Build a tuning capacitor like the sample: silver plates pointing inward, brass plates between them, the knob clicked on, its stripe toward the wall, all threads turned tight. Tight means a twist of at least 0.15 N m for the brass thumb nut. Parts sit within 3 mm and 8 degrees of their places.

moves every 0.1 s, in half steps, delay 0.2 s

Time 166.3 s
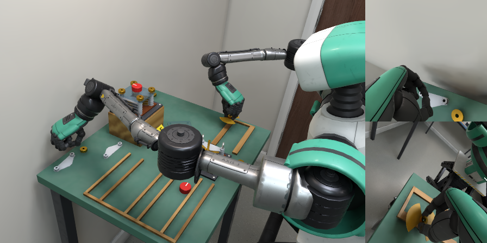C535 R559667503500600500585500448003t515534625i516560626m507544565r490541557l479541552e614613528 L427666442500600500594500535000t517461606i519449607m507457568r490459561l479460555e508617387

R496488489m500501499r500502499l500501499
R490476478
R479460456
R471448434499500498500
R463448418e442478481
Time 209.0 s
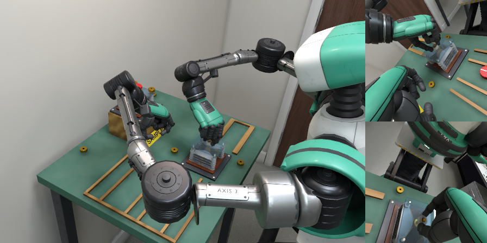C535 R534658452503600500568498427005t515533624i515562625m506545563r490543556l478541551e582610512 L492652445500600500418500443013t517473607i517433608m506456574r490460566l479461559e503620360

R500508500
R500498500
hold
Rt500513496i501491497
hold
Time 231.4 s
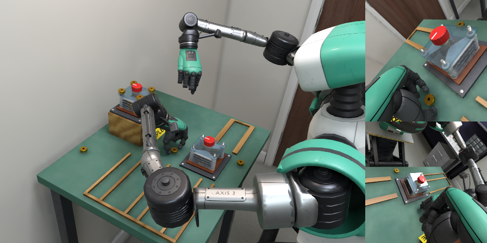C535 R520639495501600500515500401000t521544580i518548625m506544574r490540566l477539560e593605519 L507674459500600500424500435020t515478624i515429625m506457574r490460566l479461559e504629366

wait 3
L500498500
hold
hold
L502498499
hold
L500500500
L500502500
L500506500
L500506500
L502506499
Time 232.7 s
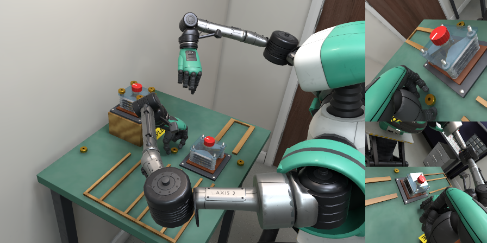C535 R520639495501600500515500401000t521544580i518548625m506544574r490540566l477539560e593605519 L507674459500600500424500435020t515478624i515429625m506457574r490460566l479461559e504630366

L502506499
L500500500
hold
hold
Li499499500
hold
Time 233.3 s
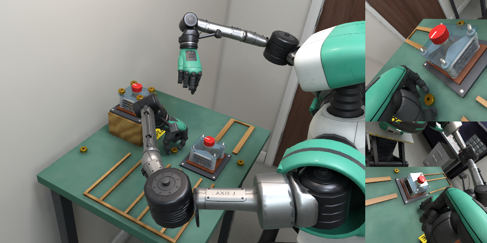C535 R520639495501600500515500401000t521544580i518548625m506544574r490540566l477539560e593605519 L507674460500600500424500435020t515478624i515429625m506457574r490460566l479461559e505630366

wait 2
L501498497i500499500
Lt500498500i500502500
Lt500495500i500504500
L500498500
Lt500496500i500504500
Lt500496500i500504500
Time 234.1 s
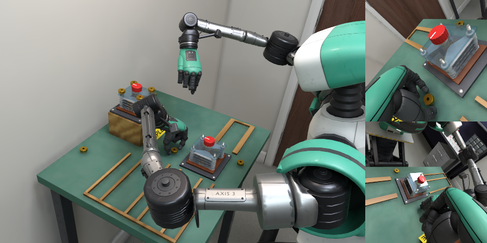C535 R520639495501600500515500401000t521544580i518548625m506544574r490540566l477539560e593605519 L507674459500600500424500435015t515474624i515432625m506457574r490460566l479461559e504630366

Li500504500
Lt499496500i500505500
Lt499496500i500505500
Lt500497499i501504499
Lt501490497i501510497m500500497r500500498l500500498
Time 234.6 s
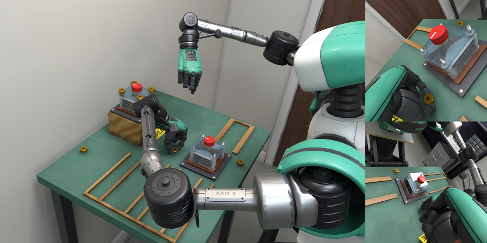C535 R520639495501600500515500401000t521544580i518548625m506544574r490540566l477539560e593605519 L507674459500600500424500435009t515471625i515436626m506457574r490460566l479461559e504630366

Lt502484495i503515495r500500497
Lt502484495i503515495m500500497l500500497
L500496500t502483495i503517494m500500497r500500497
L500490500m500500497r500500497l501500498
L500482500m500500497l501499498
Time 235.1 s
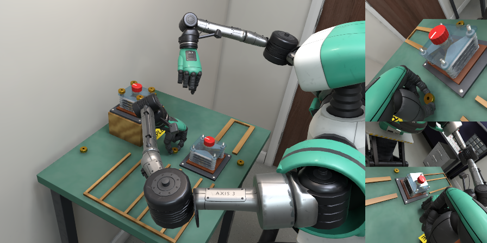C535 R520639495501600500515500401000t521544580i518548625m506544574r490540566l477539560e593605519 L507674459500600500424500435007t516469624i516438625m507457571r490460563l479461556e504630366

L502474499m500500497r500500497l500499498
L502468499
L500472500m500500497r500499497l500500498
L500480500
L500488500m500500497l500499498
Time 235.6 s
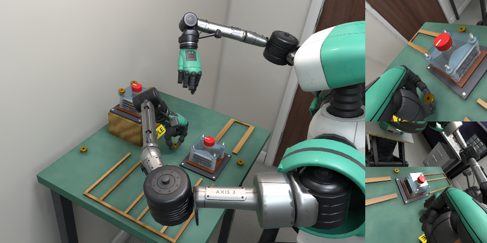C535 R520639495501600500515500401000t521544580i518548625m506544574r490540566l477539560e593605519 L507668459500600500424500435007t516469624i516438625m507456566r490460559l479460554e504627366

hold
Lm500499498r499499499
hold
L502498499
L507486495500504500500r500499499l500500499
L515472488499508498500
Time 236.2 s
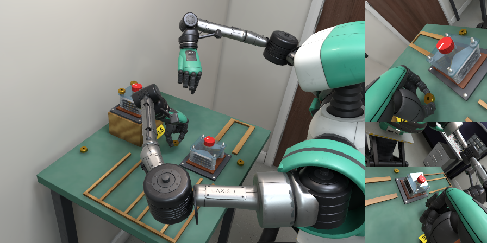C535 R520639495501600500515500401000t521544580i518548625m506544574r490540566l477539560e593605519 L507666459500600500424500435007t516469624i516438625m507455563r490458557l478459552e504627366

L532450477499516498500
L546434470499524498500e496474489
L556430462499530498500e496472491
L562438455499534498500e496478491
L568452453499538496500e499486492
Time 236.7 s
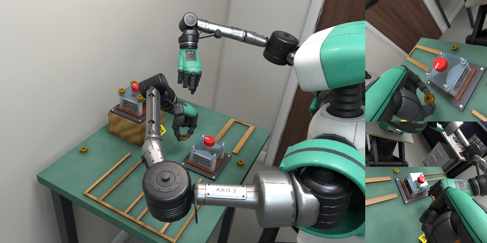C535 R520639495501600500515500401000t521544580i518548625m506544574r490540566l477539560e593605519 L516653453501600500414501449007t516469624i516438625m507455563r490458556l478459551e503622364

L572468452497538497500
L568490453497532497500
L559512459497526497500
L541522472499518496500
L523520483499512498500
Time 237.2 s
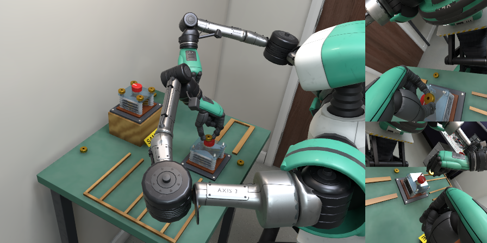C535 R520639495501600500515500401000t521544580i518548625m506544574r490540566l477539560e593604519 L534648441502600498403502477007t516469624i516438625m507455563r490458556l478459551e503622361

L512512491
hold
hold
hold
L500502500
L500508500502500499500
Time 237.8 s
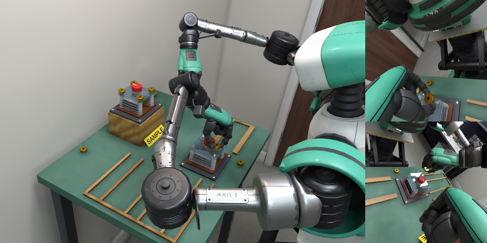C535 R520639495501600500515500401000t521544580i518548625m506544574r490540566l477539560e593604519 L537650439503600498402502482007t516469624i516438625m507455563r490458556l478459551e503624360

L499510498504500500500
L499510498506500500500
L501510497
L502512499504500500500
L500510500504500500500
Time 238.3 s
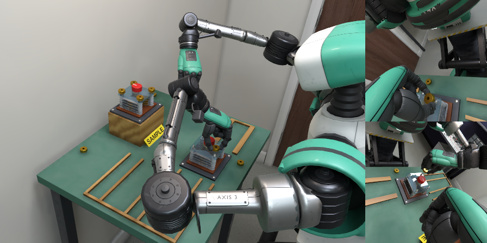C535 R520639495501600500515500401000t521544580i518548625m506544574r490540566l477539560e593604519 L537653439503600501402503482007t516469624i516438625m507455563r490458556l478459551e504626358

L500508500
L500508500
L502506499
L502504499
L500504500e499494496
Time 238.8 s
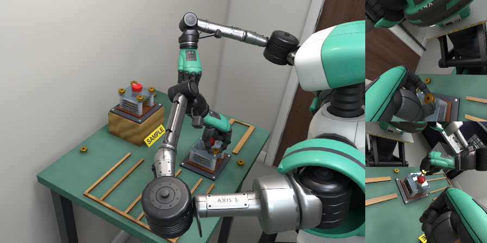C535 R520639495501600500515500401000t521544580i518548625m506544574r490540566l477539560e593604519 L537656439503600503402503482007t516469624i516438625m507455563r490458556l478459551e504627357

L499504498
L499504498
L502504499
L502504499
L502504499
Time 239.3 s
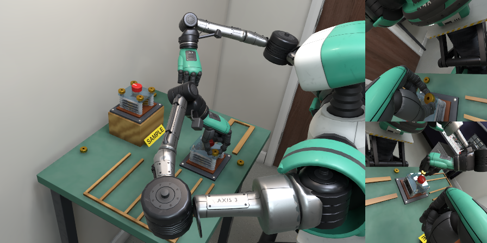C535 R520639495501600500515500401000t521544580i518548625m506544574r490540566l477539560e593604519 L537657439503600503402503482007t516469624i516438625m507455563r490458556l478459551e504626356

L500504500
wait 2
L500502500t500492498i501508498
Lt501500500i500501500
Lt500501500i500499500
Lt500502500i500499500
Lt500502500i500498500
Lt500503500i500498500
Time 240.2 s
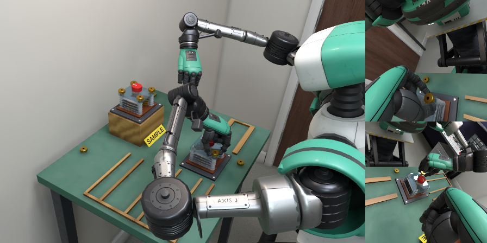C535 R520639495501600500515500401000t521544580i518548625m506544574r490540566l477539560e593604519 L537658439503600503402503482010t516471624i515436626m507455563r490458556l478459551e504627356

Lt500503500i500496500
Lt500503500m500501503r500501502l500501502
Lt499502500m500501507r500501504l500501503
Lm500502507l501502506
L491498510498500501500t499501500m500500506r500501506l501500504
L472496528495500504500m499500505l501500502
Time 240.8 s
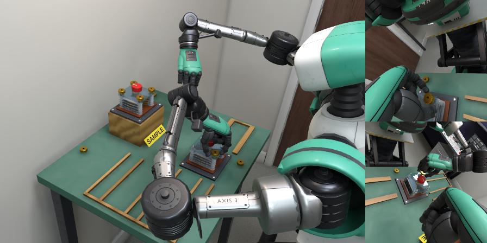C535 R520639495501600500515500401000t521544580i518548625m506544574r490540566l477539560e593604519 L537658439503600503402503482016t516475624i515431626m507457568r490459559l478460553e504627356

L472496521494500507500m499499503r500501505l500500502
L493496488m500500502r500500502
L508498459r500500502l500500502
L509498443m500500501
L519500454
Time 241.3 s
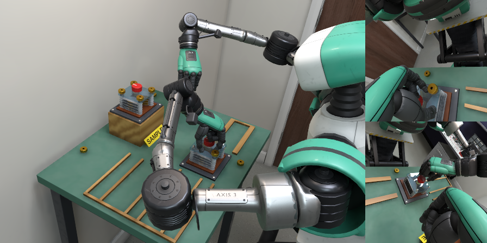C535 R520639495501600500515500401000t521544580i518548625m506544574r490540566l477539560e593604519 L533657440500600500402500481018t515475624i514427626m506457573r490460565l478460558e504626358

L549500484i501508499l501501501e500498489
L555500516i500502499
L525500538
L499500548
L493500554
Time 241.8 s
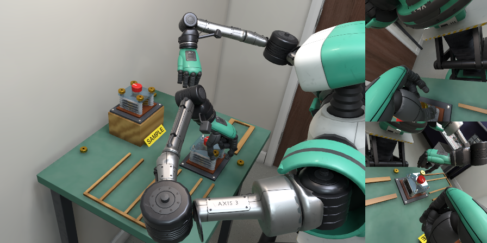C535 R520639494501600500515500401000t521544580i518548625m506544574r490540566l477539560e593604519 L542657436500600499402500482016t516476624i516432625m506457574r490460566l479461559e504626357

L478500544t490496500
L452500520t489490499
L448500487
L477500462t500499500e498496460
L502498448e498496449
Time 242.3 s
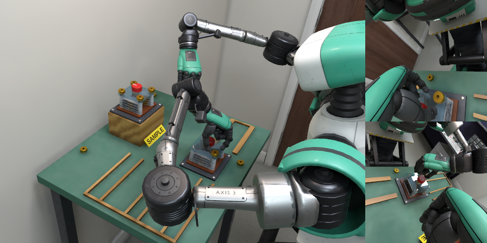C535 R520639495501600500515500401000t521544580i518548625m506544574r490540566l477539560e593604519 L534657444500600499402500482016t514475625i515431625m506457574r490460566l479461559e504626362

L507498444t502501500e501498446
L521500458e502502461
L550498485i501508500e502502493
L555500516i500502500e498502522
L525500538
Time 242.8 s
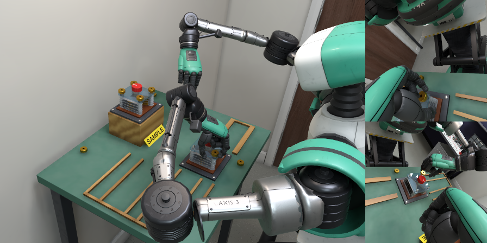C535 R520639494501600501515500401000t521544580i518548625m506544574r490540566l477539560e593604519 L538657433500600500402500482017t515476624i515431625m506457574r490460566l479461559e504626353

L497500550
L493500554
L478500544
L451500518t489490498
L448498486t496494499
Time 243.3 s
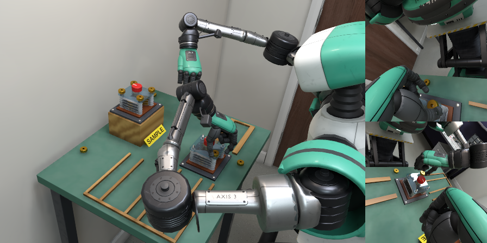C535 R520639494501600501515501401000t521544580i518548625m506544574r490540566l477539560e593605519 L540657443500600499402500481024t519483625i515431625m506457574r490460566l479461559e504626364

L477500462t500499500
L503500450e499496451
L507500446i500501500
L520500456
L549498484i501508499
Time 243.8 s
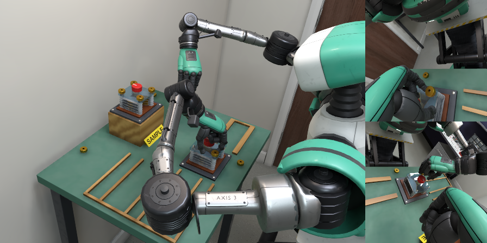C535 R520639495501600500515500401000t521544580i518548625m506544574r490540566l477539560e593605519 L534657437500600500402500482020t514475624i514424626m506457574r490460566l479461559e504626354

L555498516i500503500
L525500538i500501500
L497500550i500499500
L493500554
L478500544e501492536
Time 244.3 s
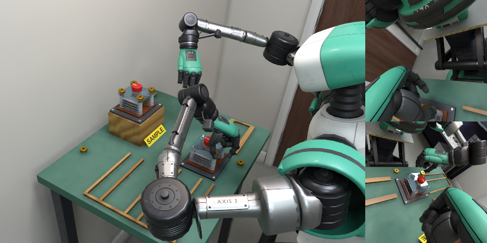C535 R520639495501600500515500401000t521544580i518548625m506544574r490540566l477539560e593605519 L542657438500600499402500482018t522477625i515431625m506457574r490460566l479461559e504626359

L452500520t489490498
L448500487t496494499
L477500462t500499500
L502500448
L507500446
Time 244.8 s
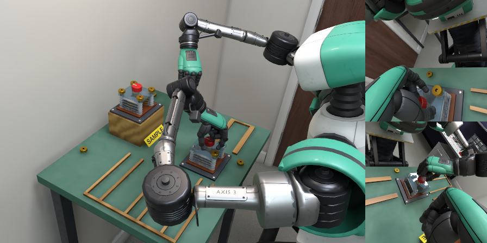C535 R520639495501600500515500401000t521544580i518548625m506544574r490540566l477539560e593605519 L533658443500600499402500482016t513475624i515430625m506457574r490460566l479461559e504626360

L509500467499500498500i502507499
L515500511500500494500i501508499
L520500535502500493500i500503500
Li500501500
L505500507i500499500
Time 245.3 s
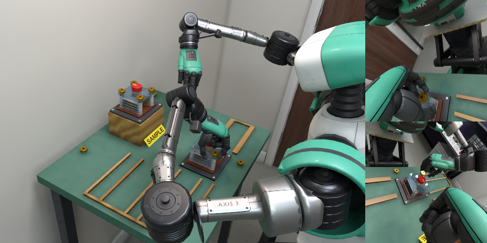C535 R520639494501600501515500401000t521544580i518548625m506544574r490540566l477539560e593605519 L536658437503600500402503482016t514475624i515431625m506457574r490460566l479461559e504627357

L501500497500500500500e498492501
hold
L500498500
hold
L489498511499500503500
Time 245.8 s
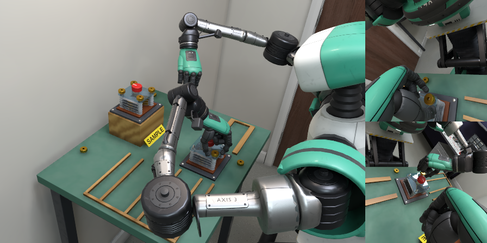C535 R520639495501600500515500401000t521544580i518548625m506544574r490540566l477539560e593605519 L537658439504600501402504481017t514475624i515430625m506457574r490460566l479461559e504627357

L469498526498500507500
L471498519
L493498486
L507498457501500502500
L507500446
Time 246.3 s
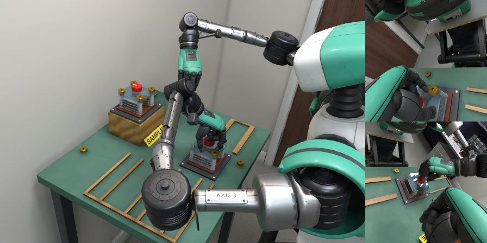C535 R520639495501600500515500401000t521544580i518548625m506544574r490540566l477539560e593605519 L532657442501600500402501481017t514475624i515430625m506457574r490460566l479461559e503626360

L520500456i501507500
L549500484i501509500e501498491
L554500514i500504500e500496522
L525500538i500501500
L499500549i500499500
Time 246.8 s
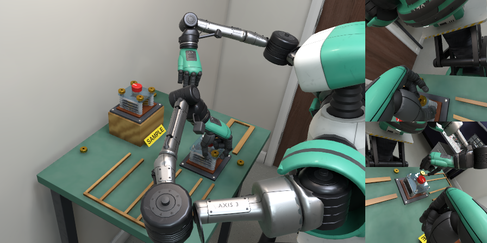C535 R520639494501600501515500401000t521544580i518548625m506544574r490540566l477539560e593605519 L541657435500600500402500481016t514476624i515432626m506457574r490460566l479461559e504626354

L493500554
L480500544t491495499
L451500518t492490499
L448498486t498496500
L476498460t501499500
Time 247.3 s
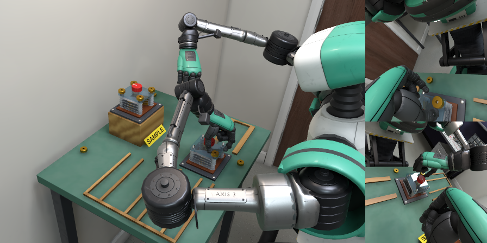C535 R520639495501600500515500401000t521544580i518548625m506544574r490540566l477539560e593605519 L538658445500600499402500481018t515477624i515431626m506457574r490460566l479461559e504626363

L502500448t502501500e499496451
L507500446e500494449
L521500458i502508499
L550498485i501509499
L555500516i500503499
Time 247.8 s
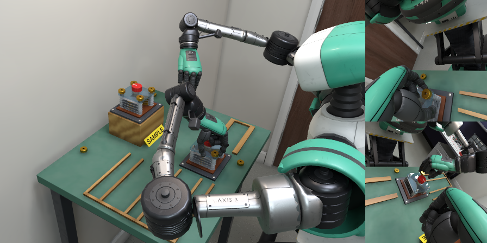C535 R521639495501600500515500401000t521544580i518548625m506544574r490540566l477539560e593605519 L534657435500600500402500481019t515475624i515427626m506457574r490460566l479461559e504626352

L525500538
L499500548i500499500
L493500554
L478500544t490496499
L451500518t490490498e499492509
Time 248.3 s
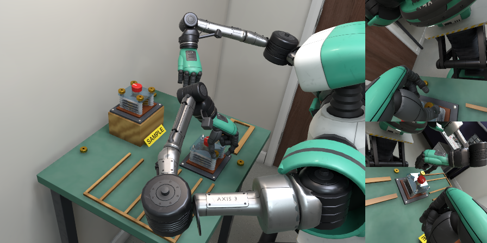C535 R520639494501600501515501401000t521544580i518548625m506544574r490540566l477539560e593605519 L540657440500600499402500481023t524482625i515431625m506457574r490460566l479461559e504626361

L448498486t497495499
L477498462t500499500
L503500450t502501501
L507500446i500501500
L520500456i501507499
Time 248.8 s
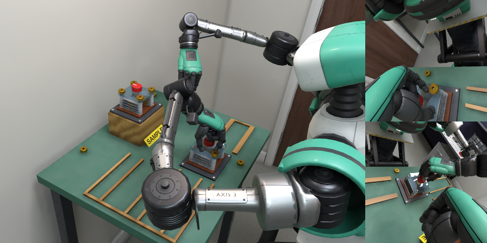C535 R520639495501600500515500401000t521544580i518548625m506544574r490540566l477539560e593605519 L533657440500600500402500481018t514475624i514427626m506457574r490460566l479461559e503626357

L549500484i501509499
L554500514i500503500e498498524
L525500538i500501500e498494539
L497500550i500499500
L493500554
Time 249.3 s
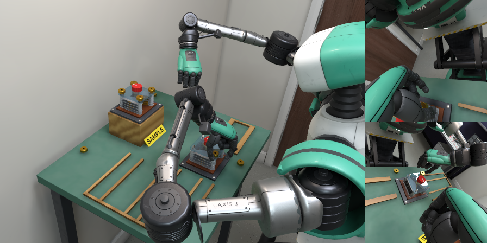C535 R520639494501600500515500401000t521544580i518548625m506544574r490540566l477539560e593605519 L542658436500600500402500482017t515476625i515431625m506457574r490460566l479461559e503626357

L480500544t490495499
L451500518t492490498
L448498486t498496499
L477500462t501499500
L503500450t502501500
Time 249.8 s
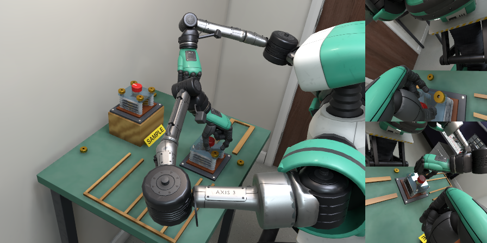C535 R520639495501600500515500401000t521544580i518548625m506544574r490540566l477539560e593605519 L534658444500600500402500481016t513475624i515431625m506457574r490460566l479461559e504626362

L507500446e502496448
L520500456i502507499e502494461
L549498484i501509499e500498494
L555500516i500503500e498502524
L525500538
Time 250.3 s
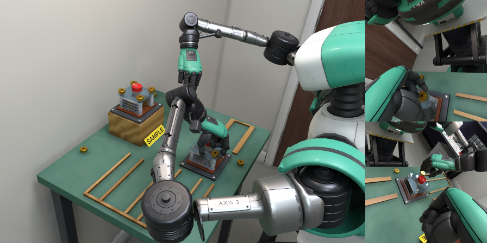C535 R520639495501600500515500401000t521544580i518548625m506544574r490540566l477539560e593604519 L536658433500600500402500481017t515475624i515430625m506457574r490460566l479461559e504626353

L497498550i500499500
L493500554
L499500548t490495500
L504500526t491490499
Lt497495499
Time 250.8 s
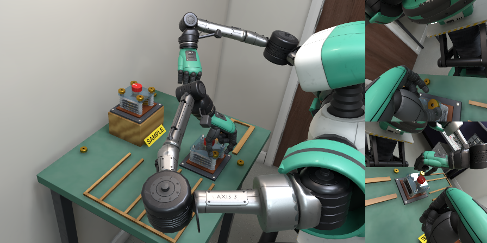C535 R520639494501600501515501401000t521544580i518548625m506544574r490540566l477539560e593604519 L540658443500600500402500481023t518482625i515431625m506457574r490460566l479461559e504626364

Lt500499500
hold
hold
Lt501501500
L500500500
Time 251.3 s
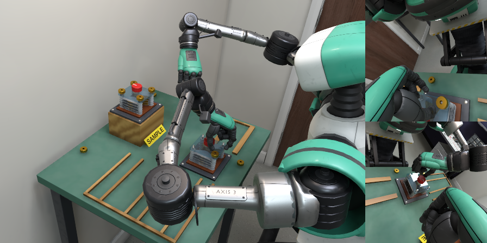C535 R520639495501600501515500401000t521544580i518548625m506544574r490540566l477539560e593604519 L540658445500600500402500481016t514475624i515431625m506457574r490460566l479461559e504626365

L500500500
hold
L500500500
hold
L495500498
L466500494
L441500486
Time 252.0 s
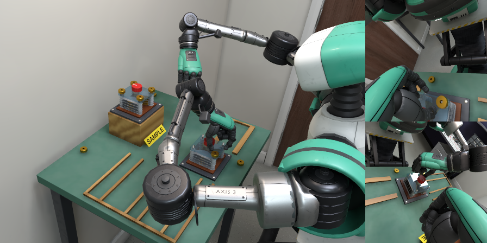C535 R520639495501600500515500401000t521544580i518548625m506544574r490540566l477539560e593604519 L540658445500600500402500481017t515476624i515431625m506457574r490460566l479461559e504626364

L459500471
L493500458
L509498450e499494451
L514500446i501505500
L535500468i502510499
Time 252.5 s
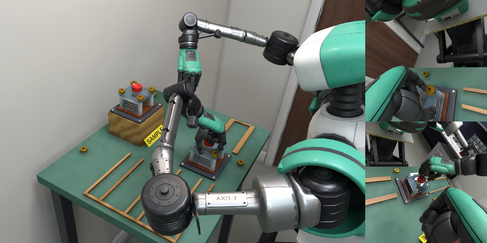C535 R520639495501600500515500401000t521544580i518548625m506544574r490540566l477539560e593605519 L533658438500600500402500481021t515476624i514423626m506457574r490460566l479461559e504626356

L558498500
L543498529i500501500
L511500545
L494500552
L489500551t493497500
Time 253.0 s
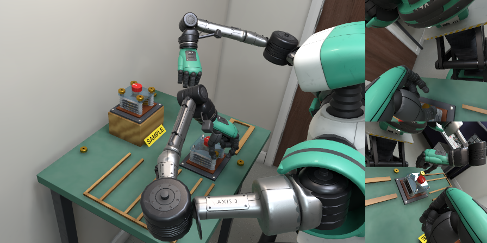C535 R520639495501600500515500401000t521544580i518548625m506544574r490540566l477539560e593605519 L541658438500600499402500481020t522479625i515431625m506457574r490460566l479461559e504627358

L467502532t490491499
L443500502t495493499e499492492
L457498471t500498500
L491498454t502501500
L508502448t502501500
